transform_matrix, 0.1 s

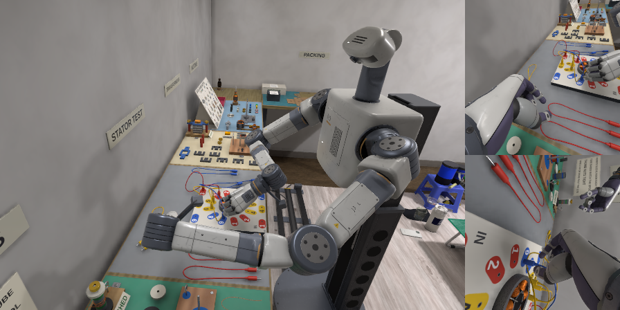R 478 3 75, 54 -45 -71, 63 77 -1, 8, tips 15 30 124, 15 63 125, 6 44 74, -10 40 66, -21 39 60. L 612 198 157, -43 -25 -87, -50 86 0, 8, tips 15 -30 125, 15 -63 125, 6 -43 74, -10 -40 66, -22 -39 60. Base. Camera 550 777 744, -9 -87 -48, -100 9 3
right matrix: -0.557 0.633 0.538 0.478 0.448 0.774 -0.447 0.003 -0.699 -0.008 -0.715 0.075; gripper: 0.008; thumb: 0.015 0.030 0.124; index: 0.015 0.063 0.125; middle: 0.006 0.044 0.074; ring: -0.010 0.040 0.066; little: -0.021 0.039 0.060
left matrix: -0.749 -0.505 -0.430 0.612 -0.437 0.863 -0.253 0.198 0.499 -0.002 -0.867 0.157; gripper: 0.008; thumb: 0.015 -0.030 0.125; index: 0.015 -0.063 0.125; middle: 0.006 -0.043 0.074; ring: -0.010 -0.040 0.066; little: -0.022 -0.039 0.060
base: 0.000 0.000 0.000

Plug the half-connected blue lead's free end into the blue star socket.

right matrix: -0.690 0.540 0.482 0.467 0.383 0.838 -0.389 0.003 -0.614 -0.084 -0.785 0.121; gripper: 0.009; thumb: 0.015 0.029 0.125; middle: 0.006 0.043 0.074
left matrix: -0.749 -0.505 -0.430 0.612 -0.437 0.863 -0.254 0.198 0.499 -0.002 -0.867 0.157; index: 0.015 -0.064 0.126; middle: 0.006 -0.043 0.075; ring: -0.010 -0.041 0.066; little: -0.021 -0.039 0.060
